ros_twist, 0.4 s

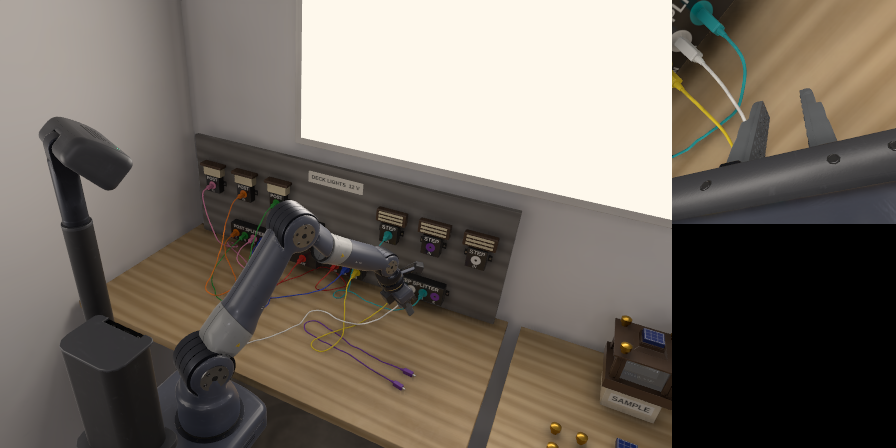R 602 -295 97, 41 -25 -88, -53 -85 0, 32. Base. Camera -566 -613 1037, 79 38 -49, 45 -89 4

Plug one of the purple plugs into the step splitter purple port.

twist: {linear: {x: -0.180, y: -0.067, z: -0.035}, angular: {x: 0.01, y: 0.00, z: -1.30}}
gripper: {position: 0.032}
cmd_vel: {linear: {x: 0.000, y: 0.000}, angular: {z: 0.000}}
